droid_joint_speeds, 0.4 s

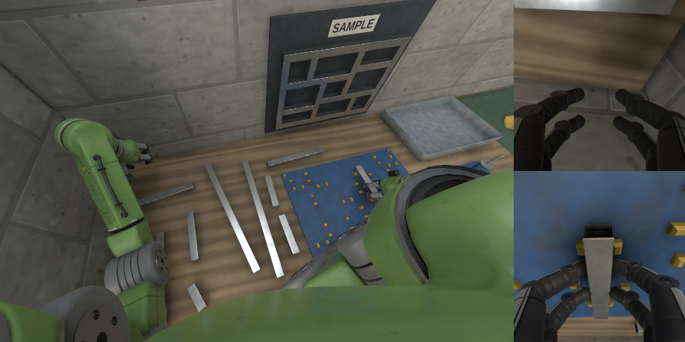R joints 71 -28 72 64 160 123 -19, 300 -541 22, 39 1 -92, -1 100 0, 21, tips 18 -18 146, 18 19 146, -18 19 146, -18 -18 146. L joints 11 -19 79 66 44 -124 -49, 563 285 156, 44 7 -89, -14 99 1, 35, tips 18 25 147, 18 -25 147, -18 -25 147, -18 25 147. Torso joints 683. Base. Camera 98 -18 687, 51 -13 -85, -25 -97 0

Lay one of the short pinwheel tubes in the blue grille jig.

[0.00, -0.02, 0.12, 0.01, -0.09, 0.16, -0.06, 0.76, 0.000, -0.016, 0.001, 0.000, 0.013, 0.001, 0.000, 0.013, 0.002, 0.000, -0.016, 0.001, 0.20, -0.09, -0.06, 0.08, 0.42, -0.04, -0.71, 0.72, 0.000, 0.000, 0.000, 0.000, 0.000, 0.000, 0.000, 0.000, 0.000, 0.000, 0.000, 0.000, 0.000, 0.000, 0.000, 0.000]
